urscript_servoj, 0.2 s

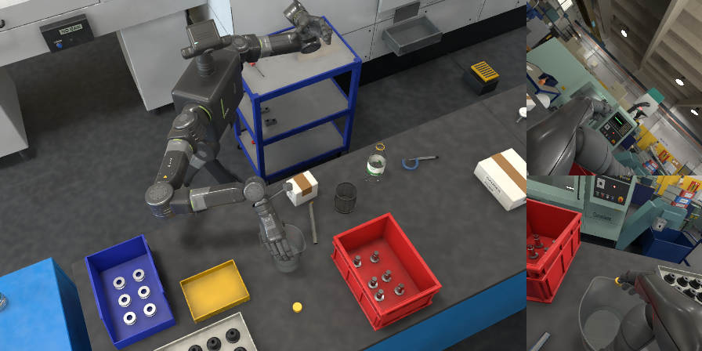R joints 107 82 -99 108 -122 77 -85, 475 -479 147, 31 18 -94, 50 -87 0, 96, tips 14 -14 122, 21 116 118, 4 113 123, -13 110 120, -28 103 103. L joints 72 42 -16 128 67 -56 112, 359 90 524, 7 -99 9, -96 -9 -25, 96, tips 15 12 123, 21 -106 124, 4 -106 125, -13 -107 122, -28 -104 102. Torso joints 386. Camera 752 -1236 1641, -24 53 -81, 93 36 -5
servoj([1.8756, 1.4308, -1.7196, 1.8920, -2.1224, 1.3521, -1.4766]) # right
rq_move(0) # right
set_thumb([0.014, -0.014, 0.122]) # right
set_index([0.021, 0.116, 0.118]) # right
set_middle([0.004, 0.113, 0.123]) # right
set_ring([-0.013, 0.110, 0.120]) # right
set_little([-0.028, 0.103, 0.103]) # right
servoj([1.2635, 0.7352, -0.2732, 2.2343, 1.1739, -0.9718, 1.9612]) # left
rq_move(0) # left
set_thumb([0.015, 0.012, 0.123]) # left
set_index([0.021, -0.106, 0.124]) # left
set_middle([0.004, -0.106, 0.125]) # left
set_ring([-0.013, -0.107, 0.122]) # left
set_little([-0.028, -0.104, 0.102]) # left
set_torso([0.386])

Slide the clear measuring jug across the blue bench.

servoj([1.8617, 1.3709, -1.7182, 1.8515, -2.1717, 1.4629, -1.3193]) # right
set_thumb([0.009, 0.022, 0.124]) # right
set_index([0.021, 0.089, 0.125]) # right
set_middle([0.005, 0.089, 0.126]) # right
set_ring([-0.011, 0.099, 0.123]) # right
set_little([-0.027, 0.103, 0.103]) # right
servoj([1.2626, 0.7359, -0.2726, 2.2351, 1.1746, -0.9712, 1.9611]) # left
